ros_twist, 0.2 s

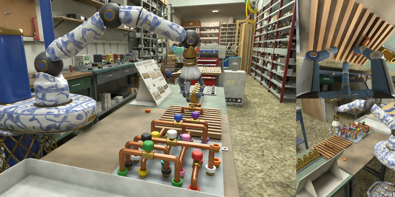R 637 207 116, 2 19 -98, 12 97 19, 48, tips 0 -32 147, 28 16 147, -28 16 147. Base. Camera 738 -719 338, -30 92 -24, 95 31 -1

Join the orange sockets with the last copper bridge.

twist: {linear: {x: 0.005, y: 0.234, z: -0.061}, angular: {x: 0.12, y: -0.02, z: 0.23}}
gripper: {position: 0.049}
thumb: {thumb_x: 0.000, thumb_y: 0.000, thumb_z: 0.000}
index: {index_x: 0.000, index_y: 0.000, index_z: 0.000}
middle: {middle_x: 0.000, middle_y: 0.000, middle_z: 0.000}
cmd_vel: {linear: {x: 0.000, y: 0.000}, angular: {z: 0.00}}
